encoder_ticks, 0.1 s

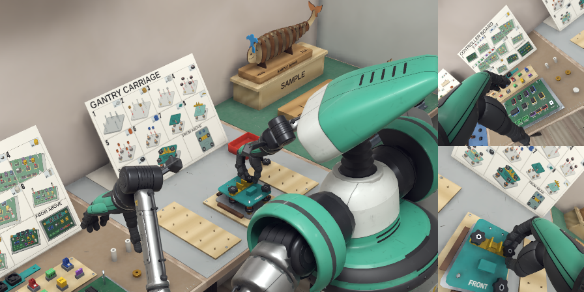R joints 111 58 -114 124 51 -68 85, 491 -178 909, 0 0 -100, 99 -14 0, 16, tips 7 31 123, 24 61 125, 6 63 125, -9 40 58, -21 41 53. L joints -12 73 60 131 85 -98 25, 363 380 1115, 0 0 -100, -100 0 0, 96, tips 15 12 123, 21 -106 124, 4 -106 125, -13 -107 122, -28 -104 102. Torso joints 236. Base. Camera -591 1088 2065, 58 -62 -53, -73 -68 -1
3312,2711,755,3464,2625,1270,3015,16,7,31,123,24,61,125,6,63,125,-9,40,58,-21,41,53,1917,2874,2736,3535,3011,928,2336,96,15,12,123,21,-106,124,4,-106,125,-13,-107,122,-28,-104,102,236,0,0,2048

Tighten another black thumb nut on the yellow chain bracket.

3301,2647,772,3445,2640,1137,3189,0,21,58,113,21,48,120,5,48,119,-10,41,57,-21,41,51,1919,2875,2738,3535,3013,926,2338,96,15,12,123,21,-106,124,4,-106,125,-13,-107,122,-28,-104,102,236,0,0,2048
